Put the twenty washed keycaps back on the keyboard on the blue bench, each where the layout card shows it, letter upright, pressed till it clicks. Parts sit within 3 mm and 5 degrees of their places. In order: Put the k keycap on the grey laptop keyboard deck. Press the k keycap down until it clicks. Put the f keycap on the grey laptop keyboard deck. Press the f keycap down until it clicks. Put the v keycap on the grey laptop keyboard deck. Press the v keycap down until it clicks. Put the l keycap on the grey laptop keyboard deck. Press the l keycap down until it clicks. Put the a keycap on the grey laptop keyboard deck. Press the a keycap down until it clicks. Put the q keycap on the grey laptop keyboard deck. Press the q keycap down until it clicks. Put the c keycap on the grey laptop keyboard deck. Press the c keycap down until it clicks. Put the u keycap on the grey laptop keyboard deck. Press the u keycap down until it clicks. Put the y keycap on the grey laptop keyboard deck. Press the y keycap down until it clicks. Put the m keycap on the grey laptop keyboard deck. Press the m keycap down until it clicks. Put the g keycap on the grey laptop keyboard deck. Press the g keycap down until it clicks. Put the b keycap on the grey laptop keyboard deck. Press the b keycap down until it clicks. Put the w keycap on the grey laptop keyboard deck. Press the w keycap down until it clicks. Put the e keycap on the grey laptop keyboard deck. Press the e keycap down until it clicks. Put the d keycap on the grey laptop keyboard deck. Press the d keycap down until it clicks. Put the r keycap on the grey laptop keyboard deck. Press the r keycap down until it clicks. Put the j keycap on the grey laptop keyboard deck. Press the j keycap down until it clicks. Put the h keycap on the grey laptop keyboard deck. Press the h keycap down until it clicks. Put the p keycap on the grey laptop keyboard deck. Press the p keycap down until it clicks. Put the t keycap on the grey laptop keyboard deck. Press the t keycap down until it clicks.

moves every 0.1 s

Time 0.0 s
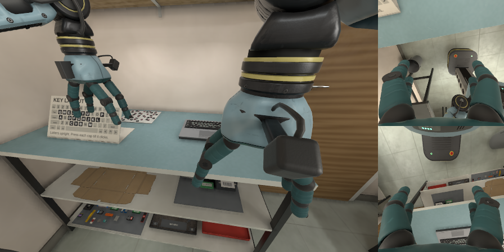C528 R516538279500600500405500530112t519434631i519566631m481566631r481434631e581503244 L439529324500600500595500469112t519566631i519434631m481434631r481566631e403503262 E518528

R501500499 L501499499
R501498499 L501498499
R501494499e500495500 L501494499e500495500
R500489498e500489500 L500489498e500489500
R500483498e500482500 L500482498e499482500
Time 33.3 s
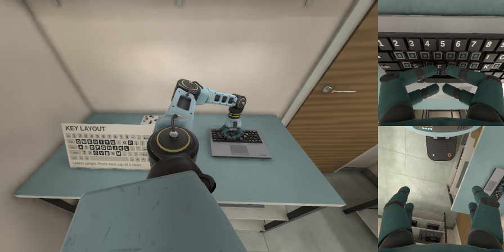C542 R553532238500600500477500597112t519434631i519566631m481566631r481434631e556497164 L555635372499596473600500497013t519515610i519486609m481489608r481511608e492555354 E577542

Lt500499500m500497501
L499498499
L499496499
L499493499t500495500i500505500m500505500r500496501
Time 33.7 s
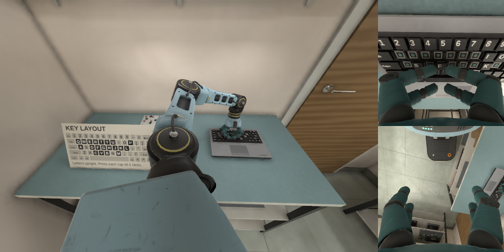C542 R553532238500600500477500597112t519434631i519566631m481566631r481434631e556497164 L555635372499596473600500497013t519514610i519486609m481487609r481513609e492555354 E577542

L499494497t500495500
L499496496t500494500i500505500m500505500r500495501
Lt500494500i500505500m500505500r500495500
L500499497t500495500i500505500m500505500r500495500
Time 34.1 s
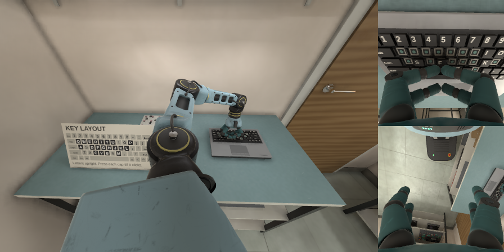C542 R553532238500600500477500597112t519434631i519566631m481566631r481434631e556497164 L555634372499596473600500497000t519507610i519492609m481493609r481508609e491555354 E577542

L500500498t500499499i500501499m500501499r500499499
L500501499t500497497i500504497m500504497r500496497
L499503499t500498498i500504498m500503498
L499505499t500496498i500505497m500505497r500494497
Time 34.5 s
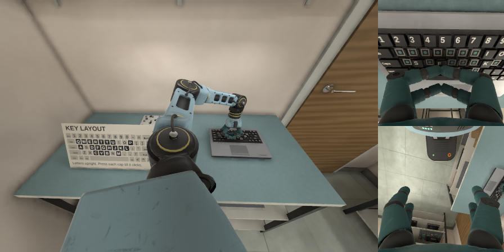C542 R553532238500600500477500597112t519434631i519566631m481566631r481434631e556497164 L555634372499596473600500497000t519506609i519493609m481494609r481507609e491555354 E577542

L499507499t500498500i500503499m500503499r500497499
L499508499
Lt500496498i500506497m500507496r500493496
Lt500494495i500510493m500511491r500489491
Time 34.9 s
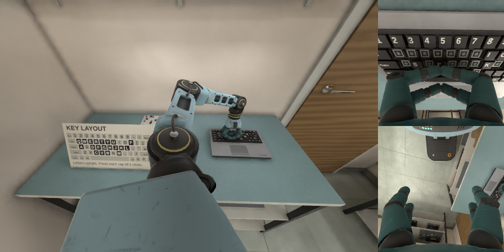C542 R554532239500600500477500597112t519434631i519566631m481566631r481434631e556498165 L556636372500596474600499497000t519505608i519494607m481495609r481506609e492556355 E577542

Lt500493495i500511492m500512490r500488490
Li500511493m500511491
Lt500494497
L499503500
L499496500
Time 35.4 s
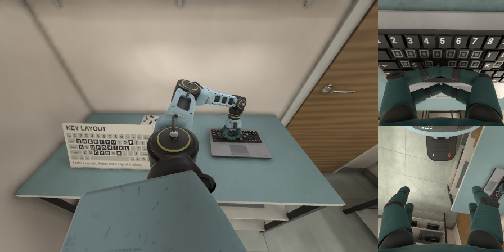C542 R554532239500600500477500597112t519434631i519566631m481566631r481434631e556498165 L556636372500596474600499497000t519504607i519494607m481495609r481506609e492556354 E577542

L498487500i500510494r500489491
L494479501499498500500t500498498i500506496m500506494r500493494
L487475501499495500500t500504500i500498499m500498498r500502498
L472479504499489500500t500509501i500493501m500492500r500508500
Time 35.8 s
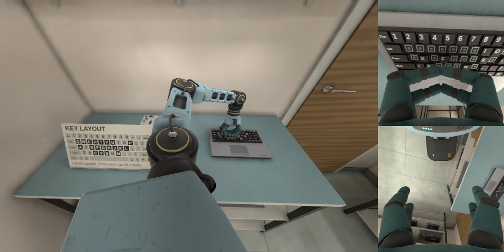C542 R553532238500600500477500597112t519434631i519566631m481566631r481434631e556497164 L553629372501596473600500501000t519507608i519493608m481494608r481507608e488554354 E577542

L458485509500483500500t500508501i500492501m500492500
L443492515500477500500m500493501r500506501
L432497518499472500500e441499487
L427499520499469501500e440502482
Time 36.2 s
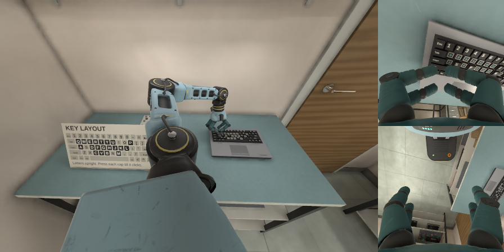C542 R553532238500600500477500597112t519434631i519566631m481566631r481434631e556497164 L536627377507596474597499524011t519514609i519486609m481487609r481513609e470553352 E577542

L425499520499469501500e443503478
L425499521499469501500
L424500521500469500500
L424500522500469500500
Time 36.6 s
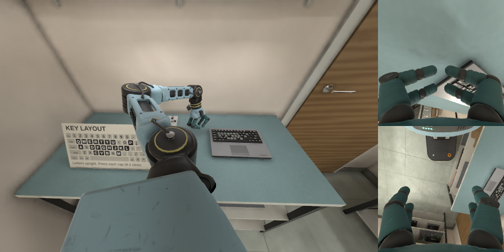C542 R554532238500600500477500597112t519434631i519566631m481566631r481434631e556498164 L507627386518596479578499563012t519514609i519486609m481486609r481514609e450553343 E577542

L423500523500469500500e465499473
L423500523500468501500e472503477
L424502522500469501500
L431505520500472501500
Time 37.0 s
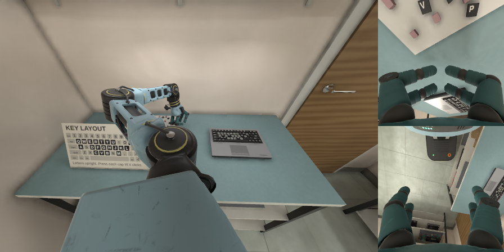C542 R554532238500600500477500597112t519434631i519566631m481566631r481434631e557498164 L481627394525596487548500588012t519514609i519486609m481486609r481514609e439554334 E577542

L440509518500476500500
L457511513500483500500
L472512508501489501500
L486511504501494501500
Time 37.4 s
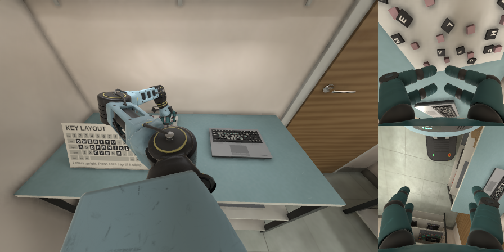C542 R554532238500600500477500597112t519434631i519566631m481566631r481434631e557498164 L466631398527596492530500595012t519514609i519486609m481486609r481514609e437555331 E577542

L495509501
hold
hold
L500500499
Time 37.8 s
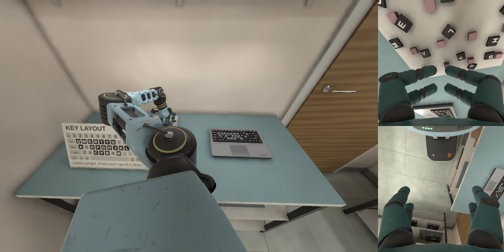C542 R554532238500600500477500597112t519434631i519566631m481566631r481434631e557498164 L465633399527596493528500596012t519514609i519486609m481486609r481514609e437556331 E577542

hold
hold
L499491498500504500500
L498484496500509500500e499497499
L496481493500520500500e500497500
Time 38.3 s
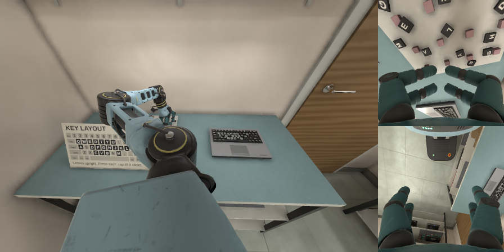C542 R554532238500600500477500597112t519434631i519566631m481566631r481434631e557498164 L465630398526596491535500594012t519514609i519486609m481486609r481514609e437555331 E577542

L494483489500530500500e501497501
L491489486500541500500e503498503
L488495485500549500500e505498506
L487499485499554500500e506498505
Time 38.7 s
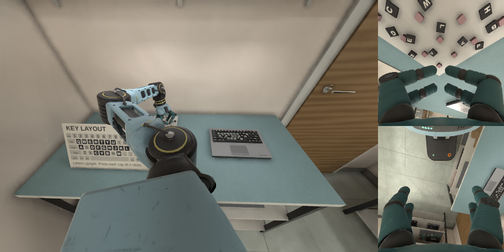C542 R554532238500600500477500597112t519434631i519566631m481566631r481434631e557497164 L462627394518596480576499565012t519514609i519486609m481486609r481514609e437554332 E577542

L486502485500554501500e504499505
L487505487500550501500
L488509490500543500500
L491511493499531500500
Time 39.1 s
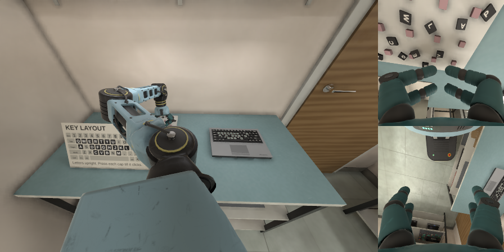C542 R554531238500600500477500597112t519434631i519566631m481566631r481434631e556497165 L457629389504596473599500512012t519514609i519486609m481486609r481514609e438553333 E577542

L494511495499520500500
L496510497500510500500
L498508499
L499505499
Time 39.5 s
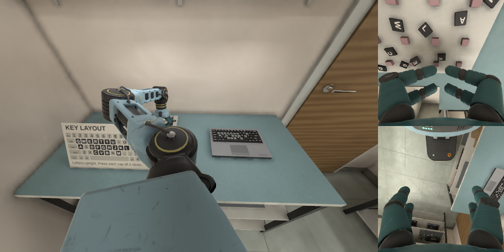C542 R554531238500600500477500597112t519434631i519566631m481566631r481434631e556497165 L456632389500596472600500500012t519514609i519486609m481486609r481514609e439553333 E577542

L500502499
hold
hold
L500508499
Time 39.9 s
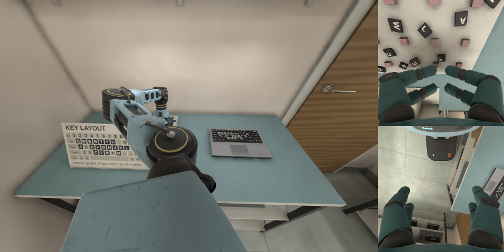C542 R554531238500600500477500597112t519434631i519566631m481566631r481434631e556497165 L456633389500596472600500500012t519514609i519486609m481486609r481514609e439554334 E577542

L501515499
L501517499
L500513499
L499507499
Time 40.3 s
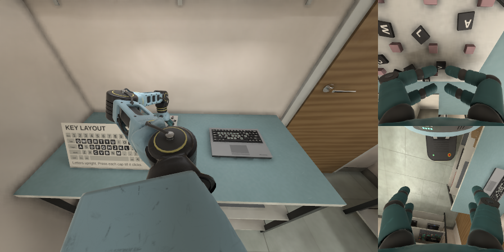C542 R554531238500600500477500597112t519434631i519566631m481566631r481434631e556497164 L456639389500596472600500500012t519514609i519486609m481486609r481514609e440555335 E577542

L500503499t500495500i500505500m500505500r500495500
hold
Lt500495500r500495500
Lt500501500i500499500m500505500r500495500
